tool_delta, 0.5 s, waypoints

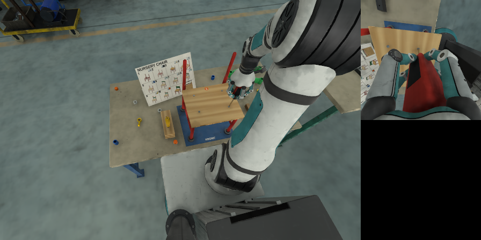R 286 628 490, 5 100 -4, -59 -1 -81, 38, tips 0 -28 146, 27 -11 147, 15 22 143, -7 26 143, -24 -3 144. Base. Head -12 62. Camera 1033, 0 88 47, 100 0 0

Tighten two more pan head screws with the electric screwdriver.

R500501506499500500486t500527484i466511477m487479487r504471485l531502480 B500500500 E501500
